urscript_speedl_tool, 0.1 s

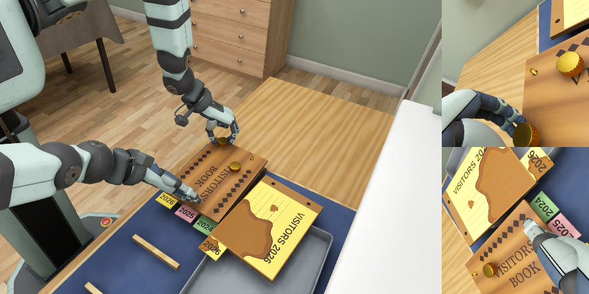R -55 450 435, 71 3 70, 21 94 -26, 25, tips 46 87 62, 22 121 81, 3 129 85, -14 119 85. L 3 526 591, -1 100 0, -100 -1 -9, 25, tips 14 -23 104, 20 -61 106, 5 -59 105, -8 -36 47. Base. Camera 595, 0 68 73, 100 -1 0

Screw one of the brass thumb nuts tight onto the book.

speedl(in_tool([0.000, 0.000, 0.000, 0.00, 0.00, 0.00]), a=5) # right
rq_move(168) # right
set_thumb([0.000, 0.000, 0.000]) # right
set_index([0.000, 0.000, 0.000]) # right
set_middle([0.000, 0.000, 0.000]) # right
set_ring([0.000, 0.000, 0.000]) # right
speedl(in_tool([0.000, 0.005, -0.006, 0.00, 0.03, -1.42]), a=5) # left
rq_move(160) # left
set_thumb([0.000, 0.000, 0.000]) # left
set_index([0.000, 0.000, 0.000]) # left
set_middle([0.000, 0.000, 0.000]) # left
set_ring([0.000, 0.000, 0.000]) # left
set_base([0.000, 0.000, 0.00])
